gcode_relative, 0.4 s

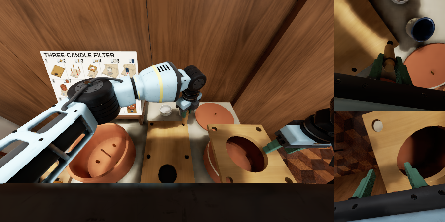R 314 -378 181, 0 -1 -100, 1 100 -1, 65. L 520 -97 113, 1 -2 -100, 64 -77 2, 26. Base. Head 0 51. Camera 177 0 556, 63 0 -78, 0 -100 0

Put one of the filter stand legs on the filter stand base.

T2 G91 G1 X6.4 Y0.2 Z-19.1 A0.5 B0.5 C0.0 S14.9
